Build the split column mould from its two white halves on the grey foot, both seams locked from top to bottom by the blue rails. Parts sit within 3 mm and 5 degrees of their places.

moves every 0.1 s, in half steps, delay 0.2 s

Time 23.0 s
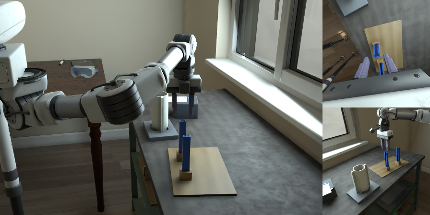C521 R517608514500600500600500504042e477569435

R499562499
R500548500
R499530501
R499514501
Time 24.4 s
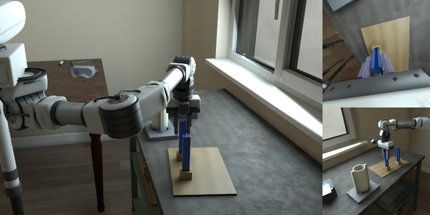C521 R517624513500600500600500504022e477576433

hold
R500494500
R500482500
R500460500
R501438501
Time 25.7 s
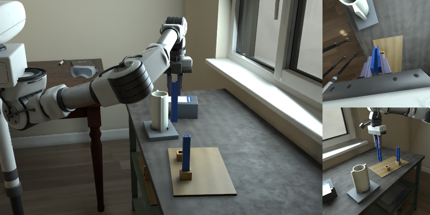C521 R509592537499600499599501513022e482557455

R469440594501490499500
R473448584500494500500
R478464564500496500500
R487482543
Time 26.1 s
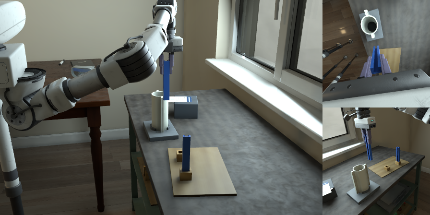C521 R502579558500600499598500520022e483550475

R494494521
R496498510
hold
hold
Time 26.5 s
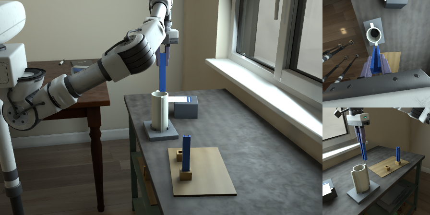C521 R500576564500600500598500521022e482548481

hold
R503510497
R503522497501498501500
R503528497
R500526497
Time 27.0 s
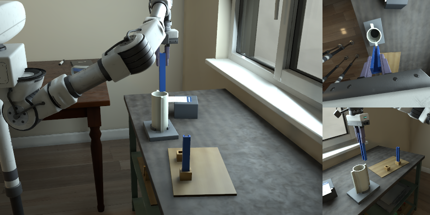C521 R500578564500600500598500521022e483549480

R499522499
R499518501
R500512500
R500504500
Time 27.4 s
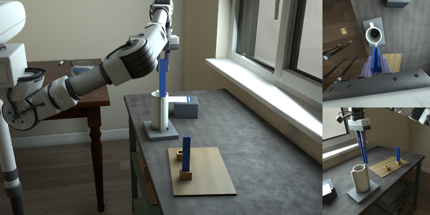C521 R500583563499600500598500521022e484552478

R499500504
R499500507
R500502506
R500504503
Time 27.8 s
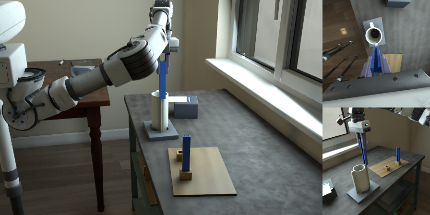C521 R500584564499600500598501521022e484552479

R500508500
R499512499
R499510499
R500504500
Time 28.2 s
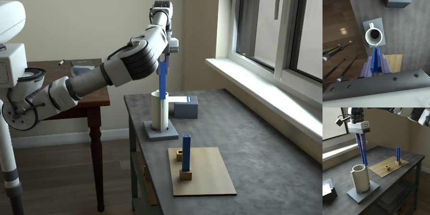C521 R500585564500600500598500521022e484553479

hold
hold
R500510500
R500524497
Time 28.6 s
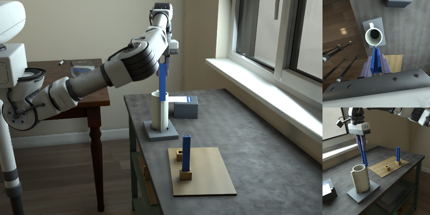C521 R500586564499600500598500521022e484553479

R500548497
R500568497
R500580500
R500584500
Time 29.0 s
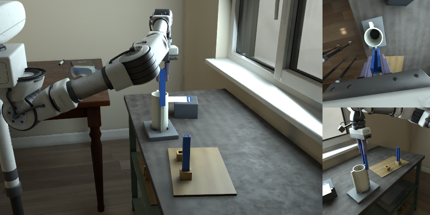C521 R500596564500600500598500521022e486557477

R500584500e514548491
R499578499
R499564499
R500544500
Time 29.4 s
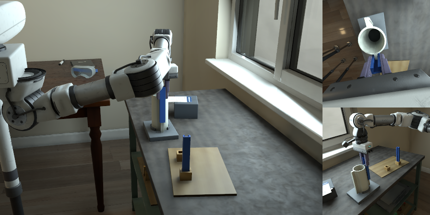C521 R500614564500600500598500521022e489567475

R500530500
R500522500
R500512500
R500508500
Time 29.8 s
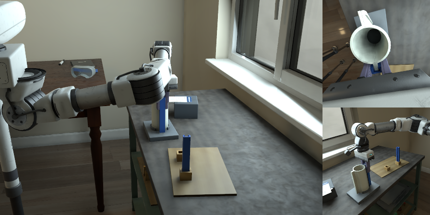C521 R500621564500600500598500521022e489570474

hold
hold
R500508500500500500520
hold
hold
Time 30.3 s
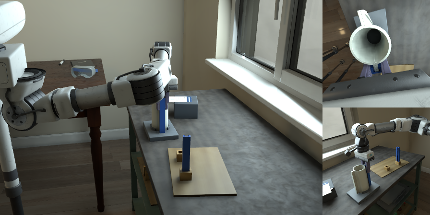C521 R500621564500600500598500521022e489570474

hold
hold
hold
R500492500
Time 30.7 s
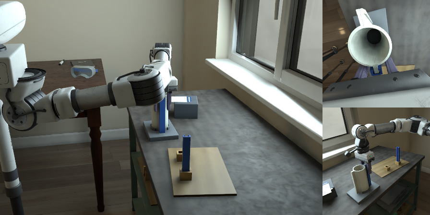C521 R500622564500600500598500521042e489570474

R500480500
R500460500
R500438500
R503428491
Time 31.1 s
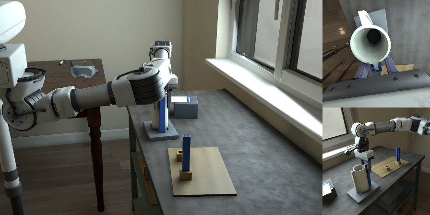C521 R500618564500600500598500521042e489568474

R505434477
R511452450
R517470420499504501500
R525488395499508501500
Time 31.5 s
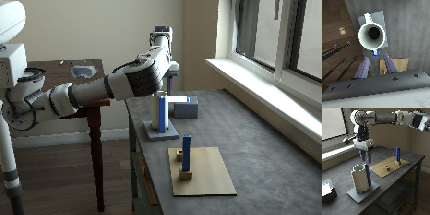C521 R501604559500600500598500521042e487562470

R528498383500508500500
R529504379500508500500
R529504379500510500500
R529506379500510500500
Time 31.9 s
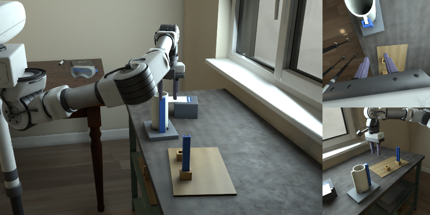C521 R507603535500600501599500516042e482563449

R527506378499508499500
R527506378497508500500e444490417
R527506378499510501500e440486424
R525504386500508500500
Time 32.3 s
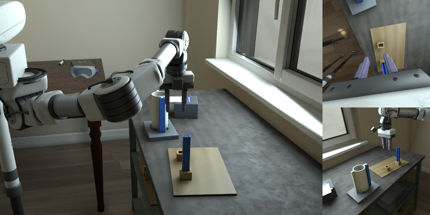C521 R513604508500600500600500509042e472564430

R522504400500506500500
R518502423
R511502447
R506502473
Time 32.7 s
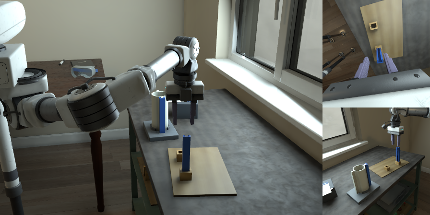C521 R518605487500600501600500504042e462565418

hold
R500500497
hold
R500500500
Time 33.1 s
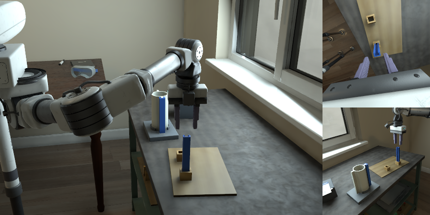C521 R518605483500600500600500504042e460566416

R501504501
R501514501
R503530500
R503550500499500499500
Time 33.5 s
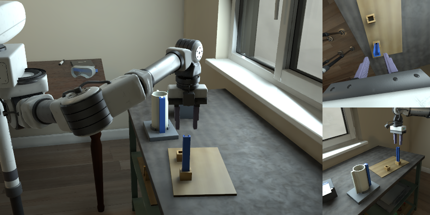C521 R518606483500600500600500504042e460566416

R500562500
R500566500
R500554500
R500538500
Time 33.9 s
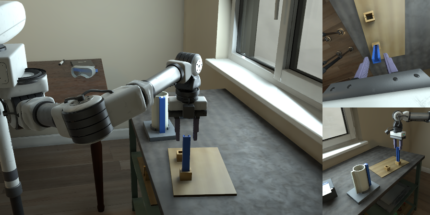C521 R519618483500600500600500504042e461572415

R500520500
hold
hold
R500500500
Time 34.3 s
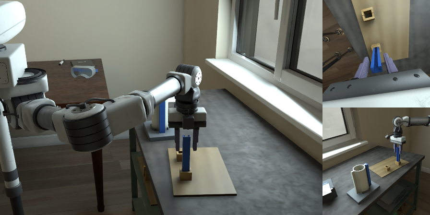C521 R519624483500600500600500504042e461574414

hold
R500500500500500500460
R500500500500500500460
R500500500500500500460
R500500500500500500468
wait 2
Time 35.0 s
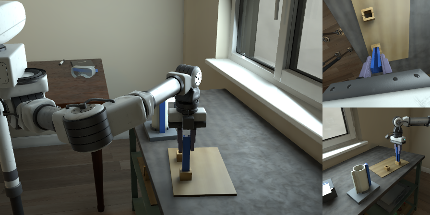C521 R519624483500600500600500504022e461574414

R500492500
R500482500
R500460500
R500438500
R498422514500508500500
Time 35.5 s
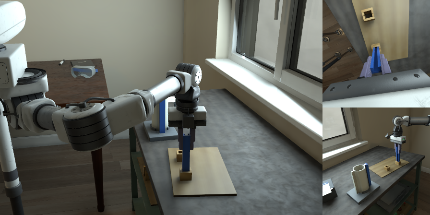C521 R519621483500600500600500504022e461572415

R491418541500520500500
R486424567500542500500
R481438584500568500500
R479450595500584500500
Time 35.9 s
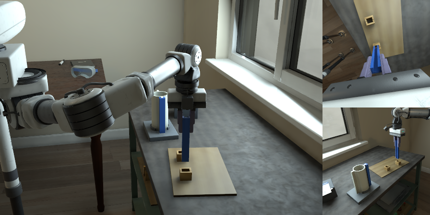C521 R518605489501600500600499494022e463562421

R479458598500592500500
R480462597500594500500e530464567
R480460597500594500500e536484570
R482458595500594500500e533484573
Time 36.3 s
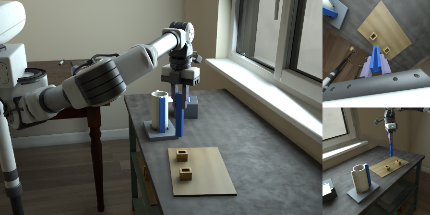C521 R513594509500600499577499437022e469550435

R482454593500594500500e531486575
R482452593500594500500e526486577
R482456593500594500500e524486583
R480462597499594499500e515480586
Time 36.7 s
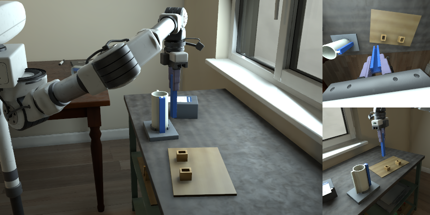C521 R509585529499600499520499402022e476547451

R478474600500594500500e515488589
R476482601500594500500e515500592
R476488601500594500500e510500592
R475494603500594500500e499488592
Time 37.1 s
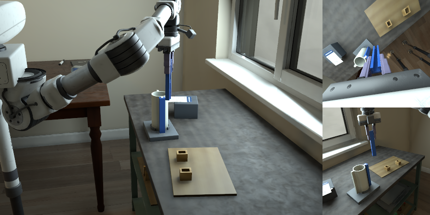C521 R504577550499600499453498412022e479545471

R473496607501592499500
R473498604501576499500
R476500596501552499500
R481502576500528500500
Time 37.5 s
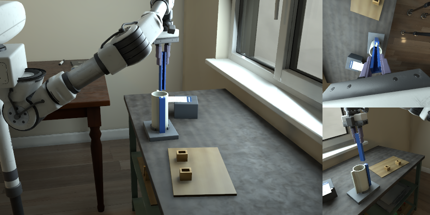C521 R499576573498600500408498461022e477542491

R487500548
R494500524
R499500510501500499500
hold
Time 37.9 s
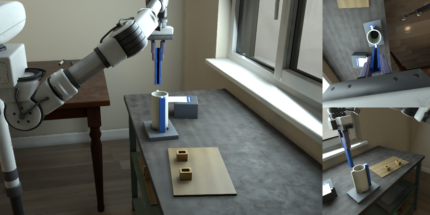C521 R495576586498600500403498478022e475542502

R500500500
R500500500
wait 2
R500510500500504500500
R500522500500506500500
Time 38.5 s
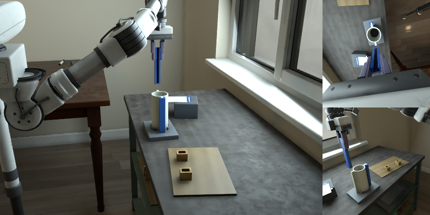C521 R495576587499600500402499478022e475542503

R500526500
R500526500
R500522500
R500518500
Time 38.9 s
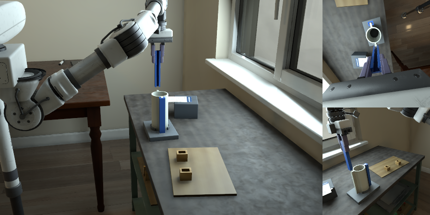C521 R495580588499600500402499481022e476543502

R500510500
R500504500
R500502497
R501502493
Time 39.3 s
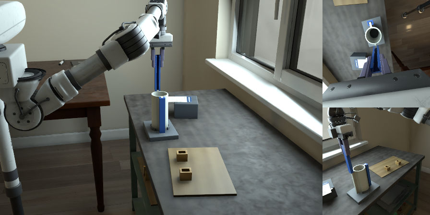C521 R495584587499600500402499480022e477544501

hold
R500502497
R500508500
R500514500
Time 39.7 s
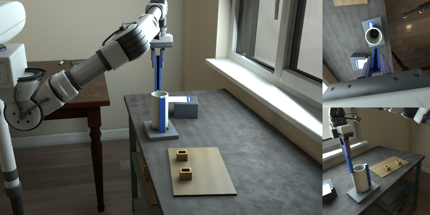C521 R496584587499600500402499480022e477544500

R500510500
hold
hold
R499510501
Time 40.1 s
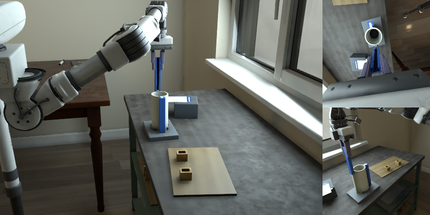C521 R495586587499600500402499480022e478545500

R499526501
R499548501
R499566501
R501580501
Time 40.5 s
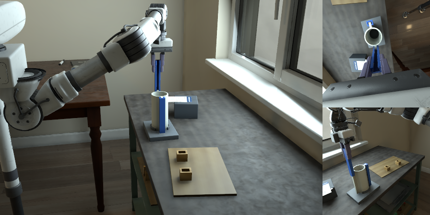C521 R495592587499600500402499481022e479547499

R500584500
R500584500
R500578500
R500564500e514532497
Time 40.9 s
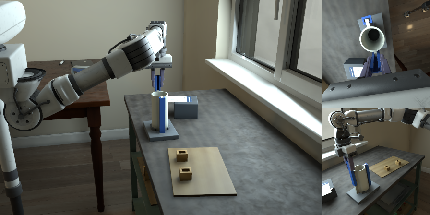C521 R495609587499600500402499481022e482553498

R500546500e510526498
R499532501e506516500
R499522499e503508500
R499510499e503506500
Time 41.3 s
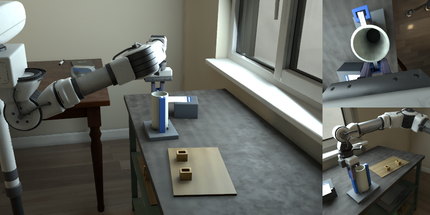C521 R495620587499600500402499481022e485559498

R500508500
hold
hold
R500508500500500500520
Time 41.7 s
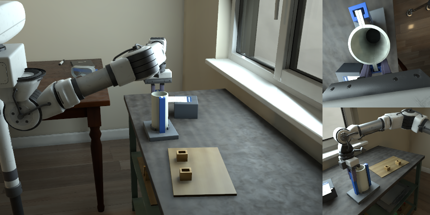C521 R495621587499600500402499481022e485559498

hold
hold
hold
hold
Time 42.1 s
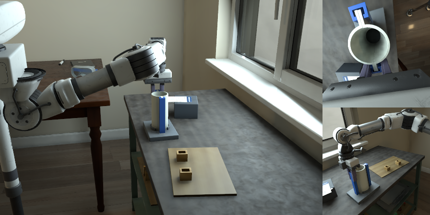C521 R495621587500600500402500481030e485559498

hold
R500496500
R500488500
R500474500
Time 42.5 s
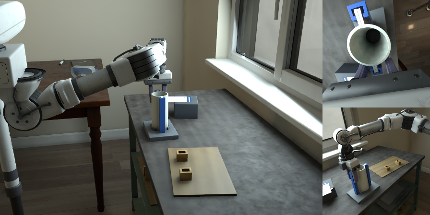C521 R495622587499600500402499481042e485560497

R500452500
R501430499
R501408493
R502398483
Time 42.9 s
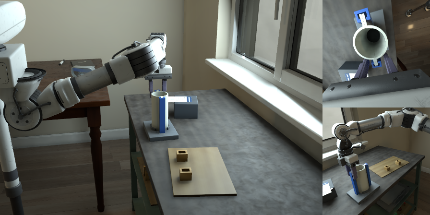C521 R495612587499600500402499481042e483555497

R508412469
R510434457
R510460460
R506478473
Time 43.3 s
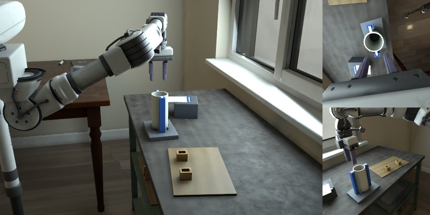C521 R497593581499600500402499480042e480547493

R501492487
R501498496
R500500500
hold
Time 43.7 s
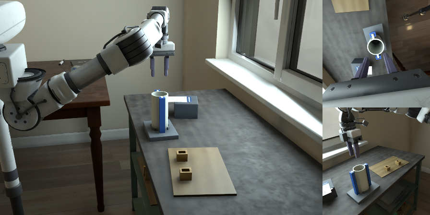C521 R497590577499600500402499480042e480545490

hold
hold
hold
hold
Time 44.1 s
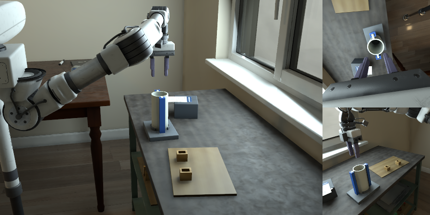C521 R497590577499600500402499480042e480545490

hold
hold
hold
hold
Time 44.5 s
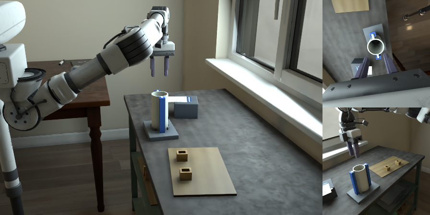C521 R497590577499600500402499480042e480545490

done
